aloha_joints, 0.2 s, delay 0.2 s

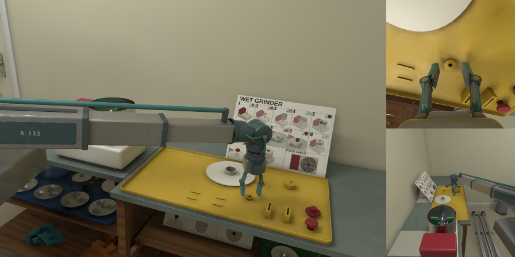R joints -25 84 195 197 0 -84 -76, 821 356 37, 0 0 -100, 98 18 0, 46. Torso joints 637. Base. Camera 722 -640 654, -11 92 -37, 99 14 5
[-0.431, 1.474, 0.195, 0.197, 0.004, -1.471, -1.326, 0.48, 0.637, 0.000, 0.000, 0.000]

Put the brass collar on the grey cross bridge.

[-0.433, 1.455, 0.196, 0.197, -0.005, -1.452, -1.323, 0.48, 0.637, 0.000, 0.000, 0.000]
